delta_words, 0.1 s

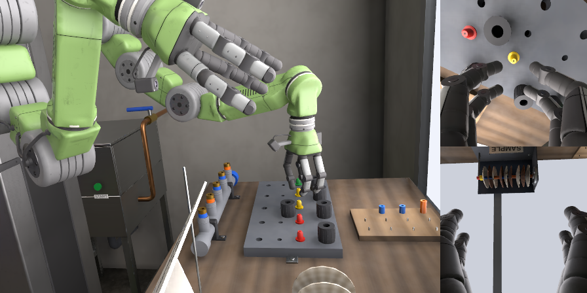R 43 42 432, 80 57 -17, 20 0 98, 126, tips 18 -74 147, 18 74 147, -18 74 147, -18 -74 147. L 176 355 850, -1 100 0, -31 0 95, 34, tips 18 27 147, 18 -22 146, -18 -22 146, -18 23 146. Base. Camera 409, -3 26 97, 99 10 0

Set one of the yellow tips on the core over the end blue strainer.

R right 0i500500500m500500500 L right 1 down 1 ccw 1 close 8t500496499i500503499m500503499r500497499
